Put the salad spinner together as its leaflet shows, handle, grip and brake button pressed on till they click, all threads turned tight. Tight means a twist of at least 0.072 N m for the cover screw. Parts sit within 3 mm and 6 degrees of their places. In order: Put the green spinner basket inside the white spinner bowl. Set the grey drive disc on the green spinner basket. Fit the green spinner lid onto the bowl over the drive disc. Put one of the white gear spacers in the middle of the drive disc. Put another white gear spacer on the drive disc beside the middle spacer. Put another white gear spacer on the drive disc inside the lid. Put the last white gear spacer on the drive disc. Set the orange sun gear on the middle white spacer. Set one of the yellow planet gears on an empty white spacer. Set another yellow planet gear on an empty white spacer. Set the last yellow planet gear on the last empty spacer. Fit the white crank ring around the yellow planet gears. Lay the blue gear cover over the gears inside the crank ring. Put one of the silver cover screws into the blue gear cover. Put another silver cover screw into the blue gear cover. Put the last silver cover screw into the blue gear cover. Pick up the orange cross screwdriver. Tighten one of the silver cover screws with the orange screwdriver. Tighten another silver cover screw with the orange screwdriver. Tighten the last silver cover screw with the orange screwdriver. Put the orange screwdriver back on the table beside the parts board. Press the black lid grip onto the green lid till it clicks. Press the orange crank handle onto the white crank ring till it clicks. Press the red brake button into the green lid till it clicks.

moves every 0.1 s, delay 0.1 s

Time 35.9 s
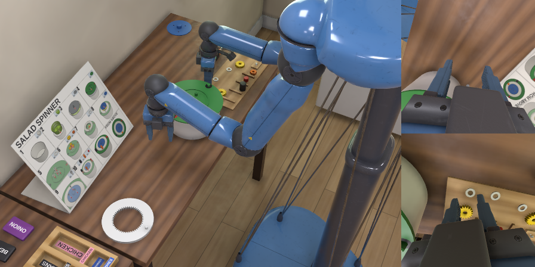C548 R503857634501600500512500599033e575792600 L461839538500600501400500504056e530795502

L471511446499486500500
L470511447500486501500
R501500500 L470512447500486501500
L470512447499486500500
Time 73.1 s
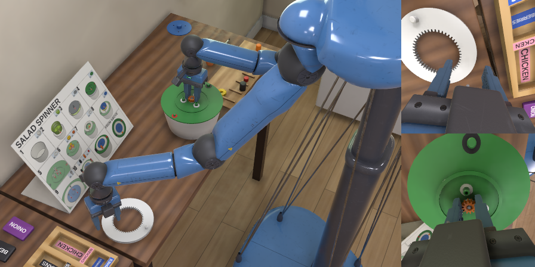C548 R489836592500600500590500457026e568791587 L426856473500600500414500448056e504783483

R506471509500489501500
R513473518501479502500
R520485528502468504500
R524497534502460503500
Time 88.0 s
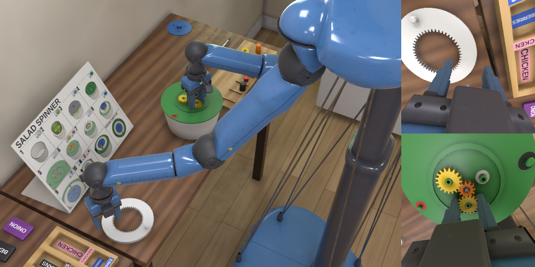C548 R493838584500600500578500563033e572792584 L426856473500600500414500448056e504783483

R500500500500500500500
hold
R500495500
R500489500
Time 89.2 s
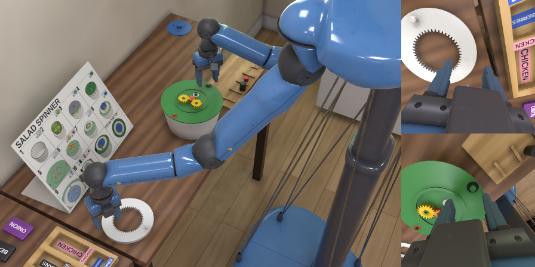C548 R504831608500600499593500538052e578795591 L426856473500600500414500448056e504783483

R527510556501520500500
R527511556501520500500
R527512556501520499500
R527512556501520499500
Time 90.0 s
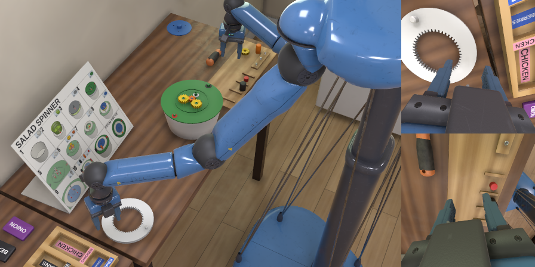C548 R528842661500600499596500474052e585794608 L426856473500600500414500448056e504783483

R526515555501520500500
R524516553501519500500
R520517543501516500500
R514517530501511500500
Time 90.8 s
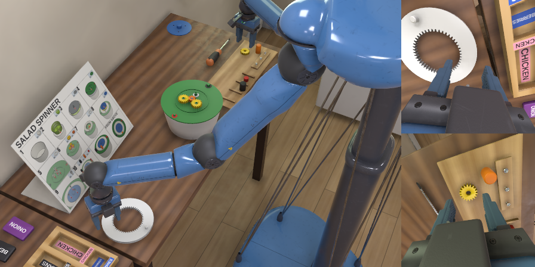C548 R542854690500600500580499440052e584788623 L426856473500600500414500448056e504783483

hold
R500509500
R500519500
R500521500
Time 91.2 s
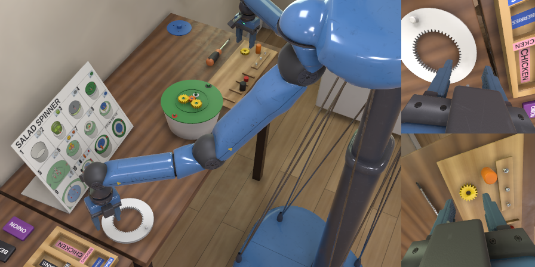C548 R542856690501600500580500440052e583787623 L426856473500600500414500448056e504783483

R500518501
R500514500
R501510500
R501505499
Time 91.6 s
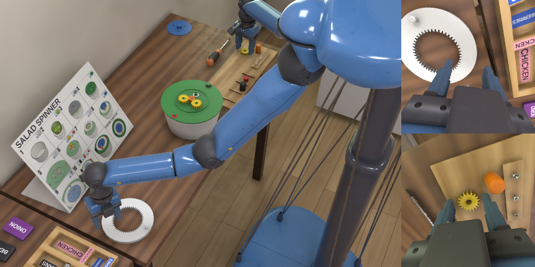C548 R542864690501600500580500440052e583786625 L426856473500600500414500448056e504783483

R500501500
hold
R500500500500500501460
R500500500500500501460
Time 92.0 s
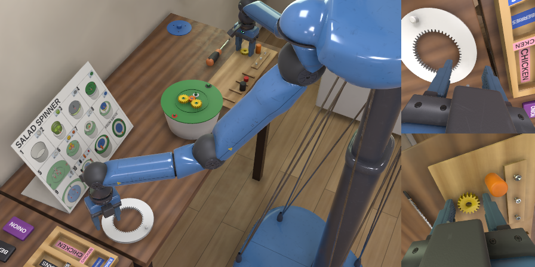C548 R542865690500600500580500440052e583787624 L426856473500600500414500448056e504783483

R501499500500500500460
hold
hold
R500500500500500500460
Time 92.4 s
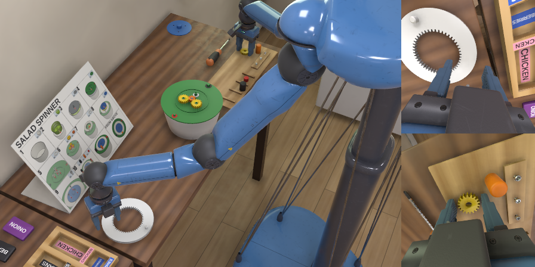C548 R542865690500600500580500440034e583787624 L426856473500600500414500448056e504783483

hold
hold
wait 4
R500492500
R499484498
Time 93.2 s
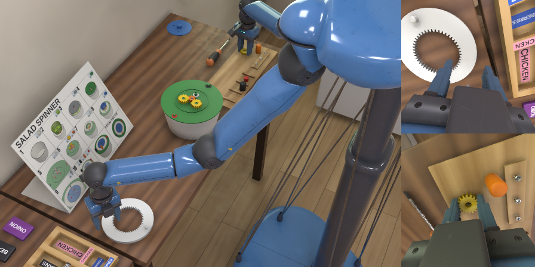C548 R542865691500600500580500440033e583787624 L426856473500600500414500448056e504783483

R494476489
R488472477
R480473462
R474476452
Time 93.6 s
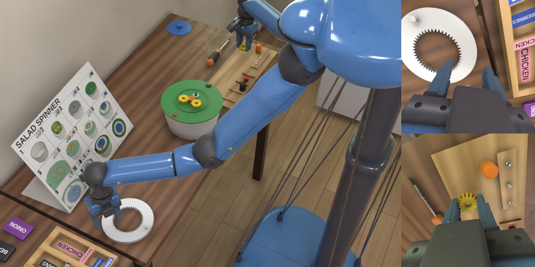C548 R538854684500600501580501440033e584791616 L426856473500600500414500448056e504783483

R471479447
R470481445
R470482445
R470483446
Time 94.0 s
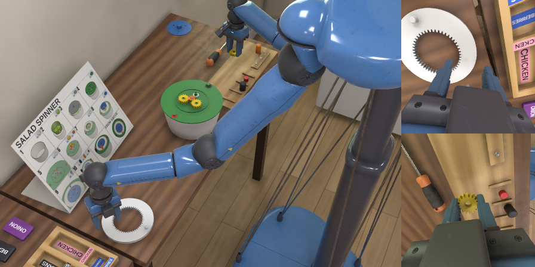C548 R526844660500600501580501440033e584794605 L426856473500600500414500448056e504783483

R470483445
R470483445499499500500
R470484445
R469484444
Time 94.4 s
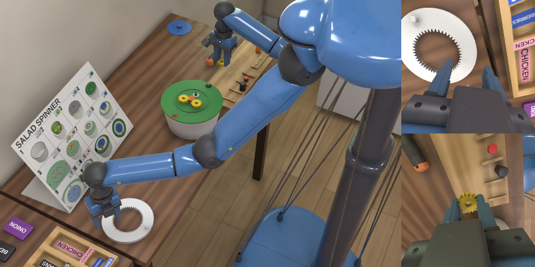C548 R513837636500600500581500441033e581795598 L426856473500600500414500448056e504783483

R469485444
R469486445
R470489446
R472494449
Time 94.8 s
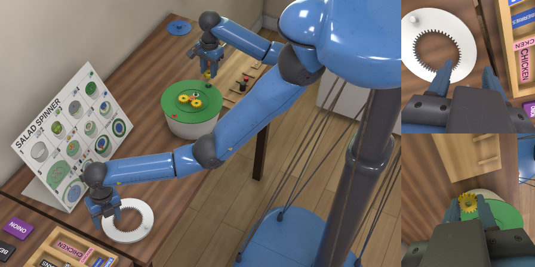C548 R500831612500600500581500441033e574793592 L426856473500600500414500448056e504783483

R479503460
R486510474
R493509488
hold
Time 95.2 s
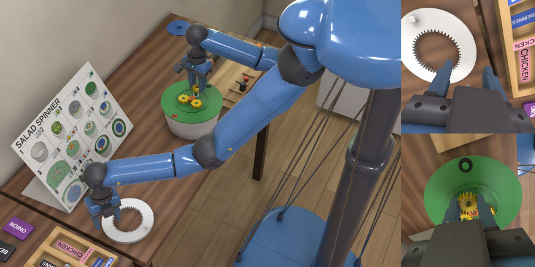C548 R492833597500600500581500441033e570791589 L426856473500600500414500448056e504783483

hold
hold
R501501501500499500500
R501504501500498500500
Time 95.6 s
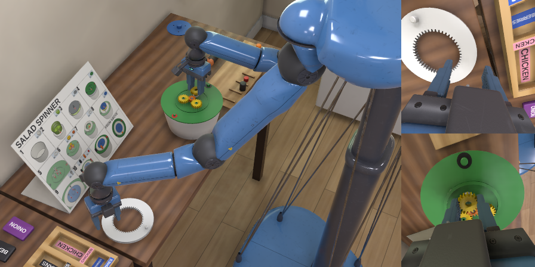C548 R492833597500600500581500441033e570791589 L426856473500600500414500448056e504783483

R500509501500498500500
R500512501
R501509500
hold
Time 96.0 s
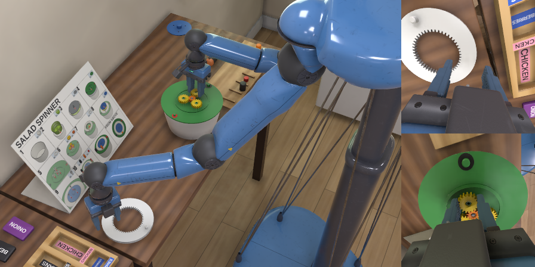C548 R492837597500600500582500443033e571792589 L426856473500600500414500448056e504783483

hold
R501501500500500500510
R501501500500500500509
hold
hold
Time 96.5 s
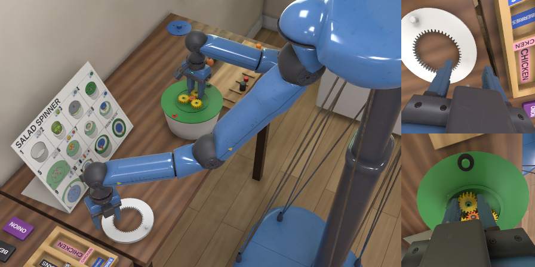C548 R492837597500600500582500443033e571792589 L426856473500600500414500448056e504783483

hold
hold
R500499500 L500501500
R500493500 L500508499500499500500
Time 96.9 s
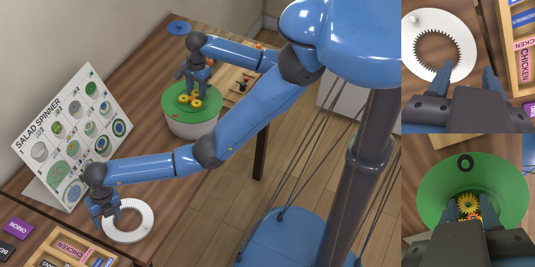C548 R493837597500600500582500443042e571792589 L426856473500600500414500448056e504783483

R501487501500499500500 L501516499
R506486508500493500500 L501519499500499500500
R513489517500486500500 L501517499500499500500
R523495530500476500500 L501513500
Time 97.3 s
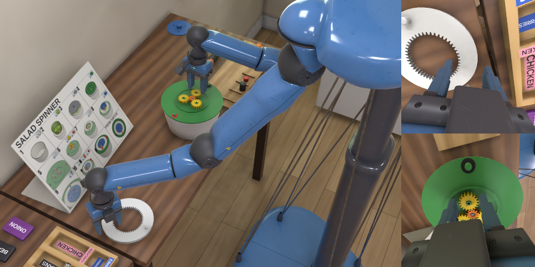C548 R495832601500600500588500452042e572792590 L426864473500600500415500447056e502781482

R532500542500467500500 L500509500
R538503549500460499500 L500504500
R540503551501457500500
R539504551501458500500
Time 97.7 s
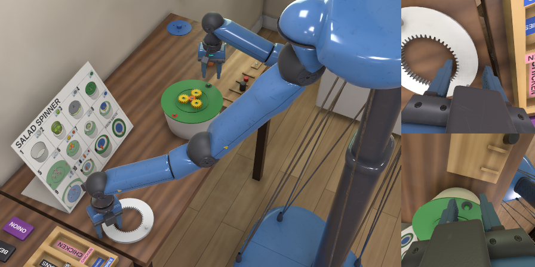C548 R508832618500600500600500499042e580795593 L426867473500600500415500447056e500780482

R538504550501458499500 L501500500
R536504548500460499500
R534505545500463500500
R527506535501471500500
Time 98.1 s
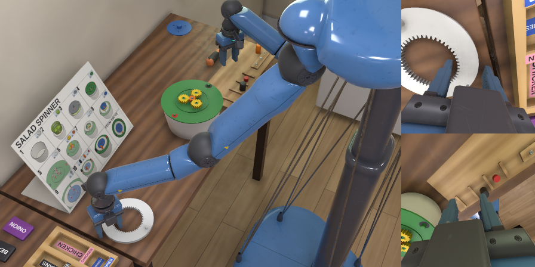C548 R526835642499600499578501562042e589797598 L426867473500600500415500447056e501780482

R519506525501479499500 L500500500500499500460
R510504513501488499500 L500500500500499500460
R503501504 L500500500500500500460
hold
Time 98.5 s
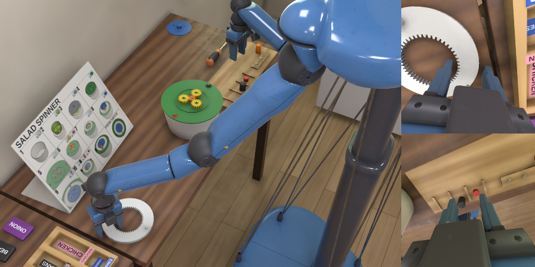C548 R531836649500600500564500577042e590797599 L426867473500600500416500446056e501780482

hold
L500499500500500500460
L500499500500500500490
L500499500500500500490
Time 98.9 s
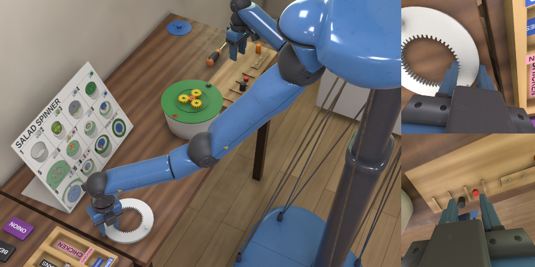C548 R531836649500600500564500577042e590797599 L426867473500600500416500446035e501780482

L500499500500500500490
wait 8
L501496499
L502491501500501500500
L506482508500507500500
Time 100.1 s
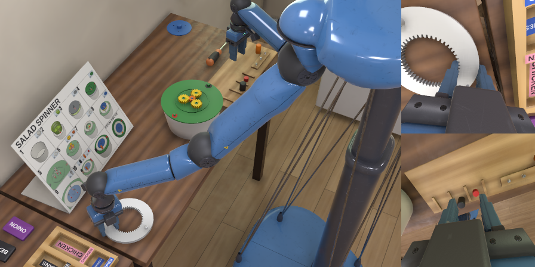C548 R531836649500600500564500577042e590797599 L426866473500600500416500446035e501780482

L512474518500516500500
L522473531500528500500
L530475543500538499500
L534478549500543499500
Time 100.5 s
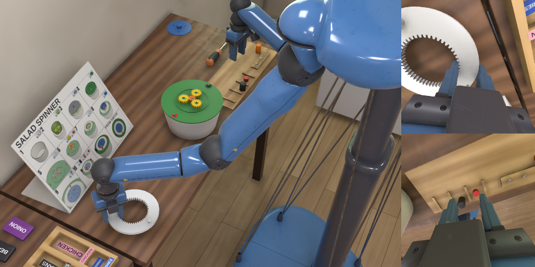C548 R531836649500600500564500577042e590797599 L431857480499600500405499468035e511787486

L535481551500545499500
L536483551500546499500
L535484551500547499500
L535484551500547499500
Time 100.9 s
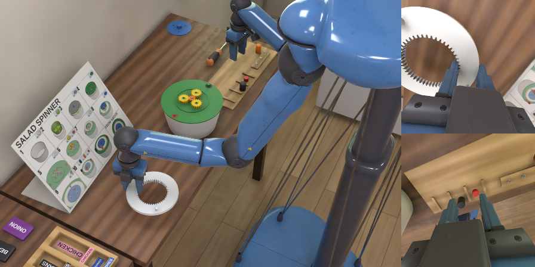C548 R531836649500600500564500577042e590797599 L448847505499600499409500542035e528795494

L535484552500546499500
L536485552501546499500
L536485551501546499500
L535485551500547499500
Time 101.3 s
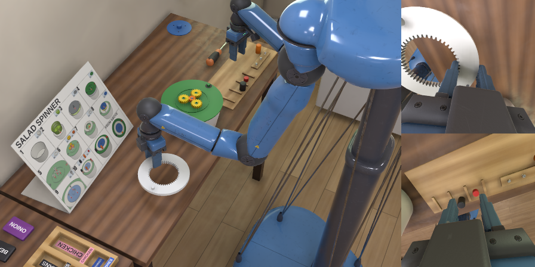C548 R531836649500600500564500577042e590797599 L463840527500600500458500591035e537797498

L534486552500546500500
L535487552500546500500
L535487551500546500500
L535487552501546500500
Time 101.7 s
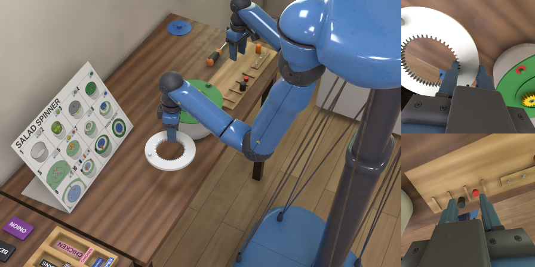C548 R531836649500600500564500577042e590797599 L476835547499600500518500598035e539797502

L535488552501546501500
L535489552501546502500
L534492551501546501500
L533496549499544499500
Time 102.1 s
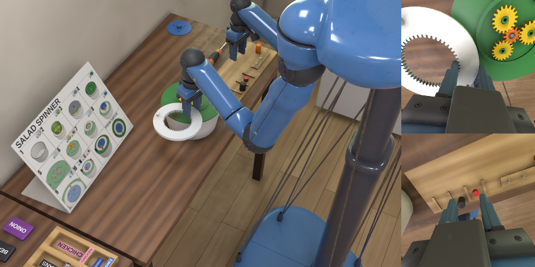C548 R531836649500600500564500577042e590797599 L493829572498600502582501557035e540795512

L530501544497540499500
L523507533498529499500
L514512521500518499500
L507509510501509500500
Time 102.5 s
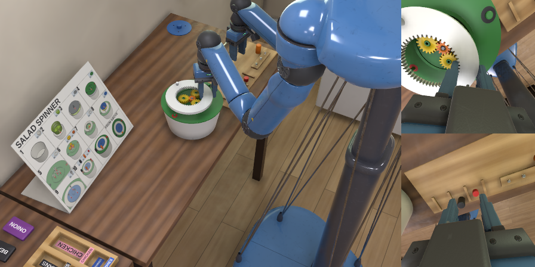C548 R531836649500600500564500577042e590797599 L504831589500600499600500508035e540792521

R500499499 L502503503
hold
hold
L499502500
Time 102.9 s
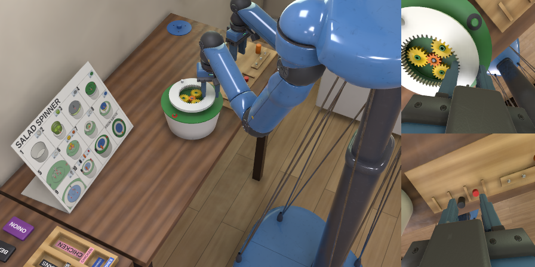C548 R531836649500600500564500577042e590797599 L505833590500600500600500503035e540792521

L499505501499499501500
L500509500
L500512500
L500509499
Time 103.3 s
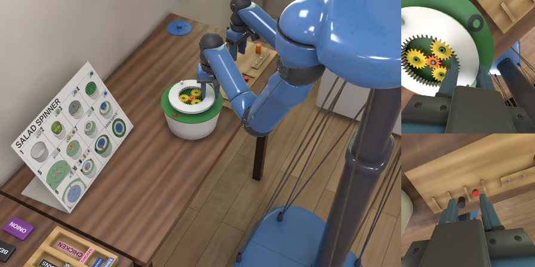C548 R531836649500600500564500577042e590797599 L505836591500600499600500504035e541793521

hold
hold
hold
L500499500499500500510
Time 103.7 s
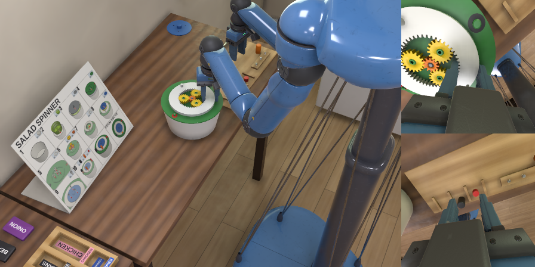C548 R531836649500600500564500577042e590797599 L505838591500600499600500504035e541793521

L500499500499500500506
L500500500500500500500
hold
L500499500
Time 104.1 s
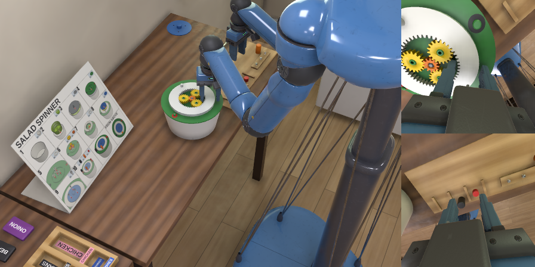C548 R531836649500600500564500577042e590797599 L505838591500600499600500504041e540792521

L501492500
L499486499
L491485496
L481486492
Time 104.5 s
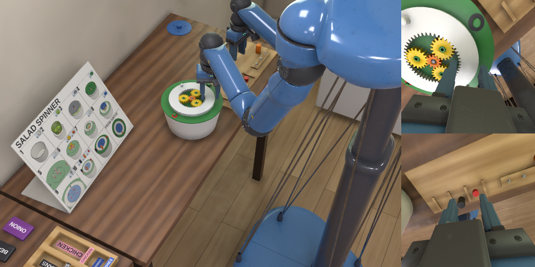C548 R531836649500600500564500577042e590797599 L503833590500600499600500504041e540792522

L468485488
L460485485501500500500
L463488486
L473492489
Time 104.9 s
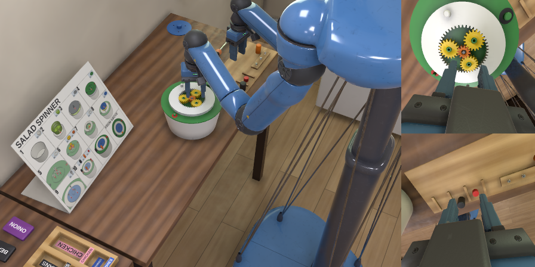C548 R531836649500600500564500577042e590797599 L490827585500600500600500504041e535791522

L486496493
hold
hold
hold
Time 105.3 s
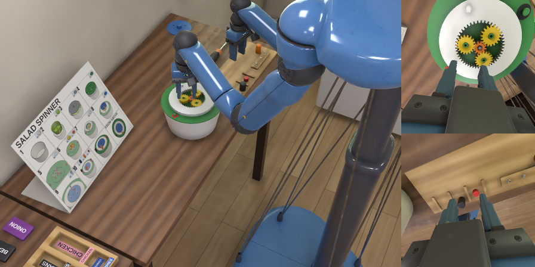C548 R531836649500600500564500577042e590797599 L484826582500600500600500504041e532790522

B500500501
B503496507
B509489519
B515481534
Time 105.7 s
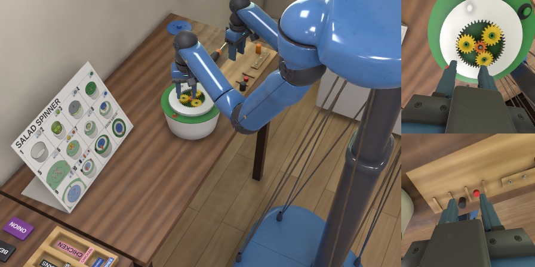C548 R528836649500600501562500578042e588797601 L483826581500600500600500507041e531790523

B521475547
B526470556
B531466564
L498501501 B533463570
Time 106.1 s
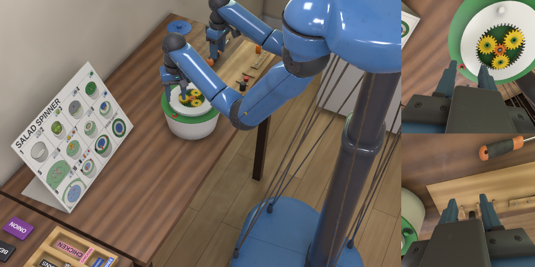C548 R504836653500600500549500587042e572797615 L472826578500600500597500523041e529790527

B534462573
B534462573
B533464569
B530467563
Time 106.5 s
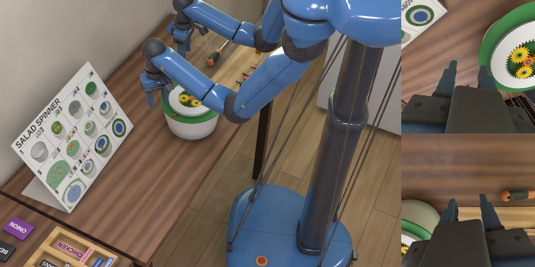C548 R473836650500600500528500596042e547797628 L457826570500600500590500544041e524790534

B525472555
B520477545
B514483532
B508490519
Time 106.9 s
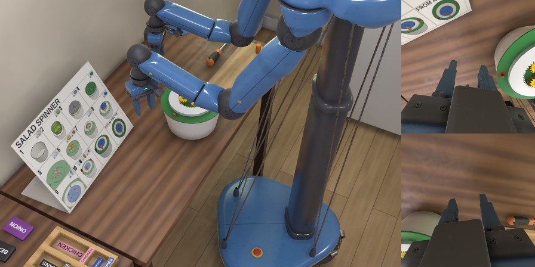C548 R452837645500600500514500599042e530797633 L448826564500600500583500556041e521790537

hold
hold
hold
hold
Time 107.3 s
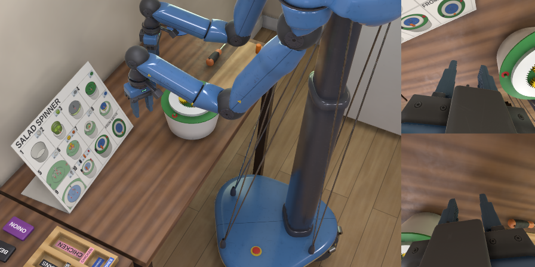C548 R452836644500600500513500599042e529797633 L449826562500600500582500557041e521790537

hold
hold
R502504514500501500500 B500500500
R507507529500502500500
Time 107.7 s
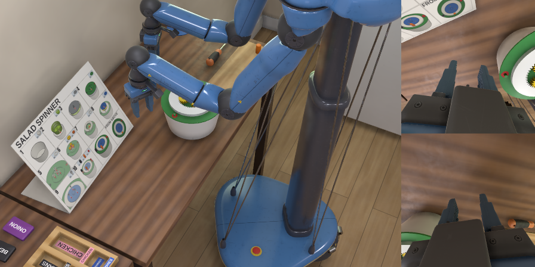C548 R452837646500600500514500599042e529797634 L448826562500600500582500557041e521790537

R512509543500503500500
R514511552500504500500
R514513558500505500500
R513514560500505500500
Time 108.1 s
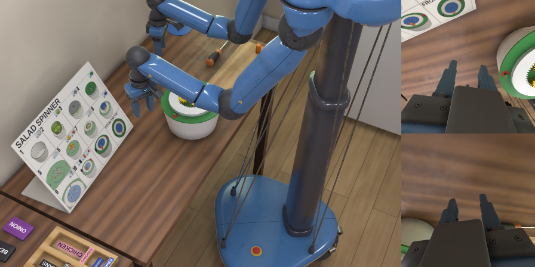C548 R458842668500600500520500598042e530797639 L449826562500600500582500557041e521790537

R513515560501505500500
R513515559501505500500
R513513559501504500500
R514513560501504500500
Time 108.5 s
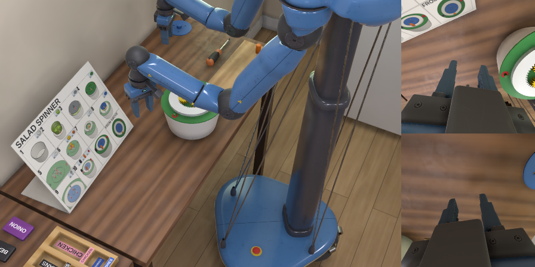C548 R462848691500600499526501597042e528795645 L448826562500600500582500557041e521790537

R514513560501505500500
R514514560501505500500
R513514558501505500500
R512512555501504500500
